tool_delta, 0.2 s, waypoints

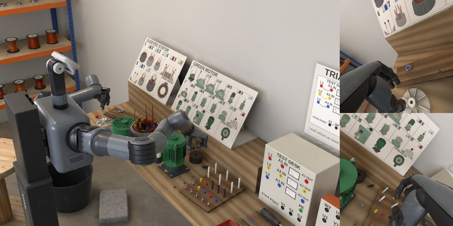R 124 1086 1634, 0 100 -1, 86 1 50, 7, tips 18 30 108, 25 63 109, 6 44 75, -13 40 66. L -383 1173 2235, 0 100 0, -22 0 -98, 36, tips 17 -20 123, 26 -73 125, 6 -73 125, -13 -40 67. Base. Camera 1292, 0 48 88, 100 0 0

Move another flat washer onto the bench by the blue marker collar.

R548515490500500498501t499500500i500500500m500500500r500500500 L500500500500500500499t500500500i500501500m500500500r500500500 B500500500
